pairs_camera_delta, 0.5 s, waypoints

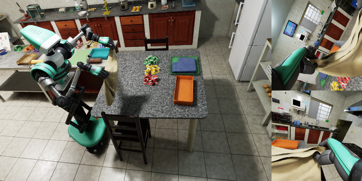R -245 -133 1484, 65 43 63, 67 6 -74, 0, tips 17 48 120, 19 62 126, 3 56 124, -13 54 122, -27 56 109. L -216 -382 1601, 61 45 66, -73 -2 69, 0, tips 10 -52 118, 20 -54 125, 2 -63 128, -13 -50 122, -28 -52 109. Base. Camera 2109, -13 -73 -68

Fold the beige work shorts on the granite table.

R: position x=+5 y=+14 z=+25 rotation rx=+15.4 ry=+6.2 rz=+2.9 thumb thumb_x=+3 thumb_y=+25 thumb_z=-15 index index_x=+0 index_y=-24 index_z=-10 middle middle_x=+1 middle_y=-7 middle_z=-4 ring ring_x=+0 ring_y=+0 ring_z=+0 little little_x=+0 little_y=+0 little_z=+0 | L: position x=+0 y=-3 z=-24 rotation rx=+9.5 ry=+3.5 rz=+4.3 thumb thumb_x=+10 thumb_y=-21 thumb_z=-12 index index_x=+0 index_y=+20 index_z=-9 middle middle_x=+2 middle_y=+17 middle_z=-8 ring ring_x=+0 ring_y=+1 ring_z=+0 little little_x=+0 little_y=+0 little_z=+0 | base forward=+0 left=+0 turn_left=+0.0
